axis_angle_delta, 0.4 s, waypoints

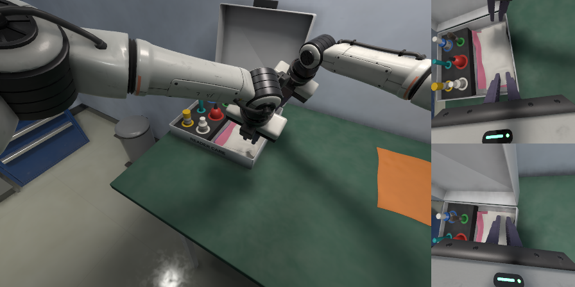R 709 -268 82, 46 6 -89, -55 -76 -34, 16. L 549 -148 84, 45 -15 -88, -58 -80 -16, 16. Base. Head -5 46. Camera 150 -7 482, 69 -6 -72, -9 -100 0

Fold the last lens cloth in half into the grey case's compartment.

right position: -2.3 -2.4 1.4; rotation: 0.11 0.32 -0.94 7.2; gripper: 3.7
left position: -0.3 1.0 1.8; rotation: -0.23 0.47 -0.85 3.3; gripper: 2.0
base: 0.0 0.0 0.0
head: 0.1 0.0
